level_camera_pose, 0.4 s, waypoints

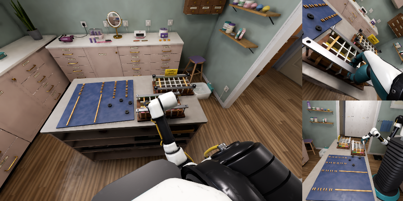R 70 560 433, 8 100 3, -6 -2 100, 17, tips 15 31 124, 24 63 126, 7 64 125, -10 43 56, -22 42 51. Base. Head -26 48. Camera 674, 0 75 67, 100 0 0
R518640358508600503494498600017t500500500i500500500m500500500r500500500l500500500 B500500500 E500500

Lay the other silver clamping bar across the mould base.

R518641358507600504494497600003t502513496i499493498m499496498l501500500
